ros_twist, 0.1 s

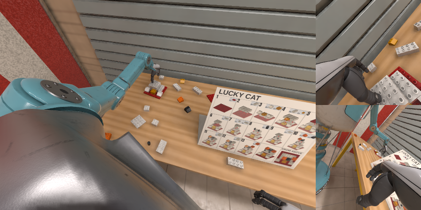R 342 -231 80, 3 17 -98, 17 97 17, 60, tips 15 10 125, 21 84 126, 4 85 125. L 578 531 60, 0 0 -100, -95 -31 0, 48, tips 15 -4 124, 15 -90 125, 7 -44 74. Base. Head 45 52. Camera 123 52 589, 44 44 -79, 71 -71 0

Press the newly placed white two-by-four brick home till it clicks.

right_twist: {linear: {x: 0.000, y: 0.000, z: 0.000}, angular: {x: 0.00, y: 0.00, z: 0.00}}
right_gripper: {position: 0.060}
right_thumb: {thumb_x: 0.000, thumb_y: 0.000, thumb_z: 0.000}
right_index: {index_x: 0.000, index_y: 0.000, index_z: 0.000}
right_middle: {middle_x: 0.000, middle_y: 0.000, middle_z: 0.000}
left_twist: {linear: {x: -0.011, y: 0.002, z: -0.037}, angular: {x: 0.00, y: 0.00, z: 0.00}}
left_gripper: {position: 0.047}
left_thumb: {thumb_x: 0.000, thumb_y: 0.000, thumb_z: 0.000}
left_index: {index_x: 0.000, index_y: 0.000, index_z: 0.000}
left_middle: {middle_x: 0.000, middle_y: 0.000, middle_z: 0.000}
cmd_vel: {linear: {x: 0.000, y: 0.000}, angular: {z: 0.00}}
head: {pan: 0.00, tilt: 0.00}
